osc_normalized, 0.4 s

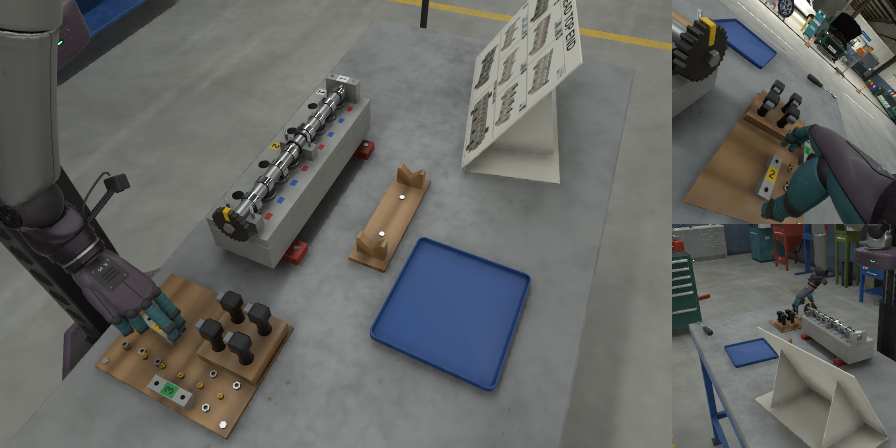R 430 -137 921, 0 0 -100, 99 -12 0, 82, tips 15 -2 125, 24 95 125, 6 95 125, -10 40 66, -22 39 60. Base. Camera 879 -331 1568, -33 56 -76, 89 45 -5

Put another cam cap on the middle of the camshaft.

[-0.008, -0.001, -0.160, 0.000, 0.000, 0.000, -0.70, 0.000, 0.000, 0.000, 0.000, 0.000, 0.000, 0.000, 0.000, 0.000, 0.000, 0.000, 0.000, 0.000, 0.000, 0.000, 0.000, 0.000, 0.000]
